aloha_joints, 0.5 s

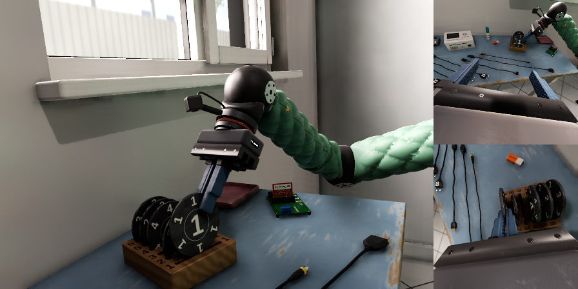R joints 40 59 -22 117 -108 81 13, 759 -379 107, 53 33 -78, 46 -89 -6, 4. L joints 50 28 -23 132 -113 80 6, 654 35 262, 47 -79 -40, -88 -47 -10, 110. Torso joints 483. Camera 863 120 292, -25 -95 -18, -96 27 -7
[0.869, 0.489, -0.409, 2.302, -1.981, 1.391, 0.104, 1.00, 0.703, 1.036, -0.379, 2.045, -1.879, 1.416, 0.226, 0.04, 0.483]

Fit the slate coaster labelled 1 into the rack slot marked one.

[0.869, 0.489, -0.409, 2.302, -1.981, 1.391, 0.104, 1.00, 0.678, 1.038, -0.380, 2.047, -1.890, 1.394, 0.222, 0.00, 0.483]
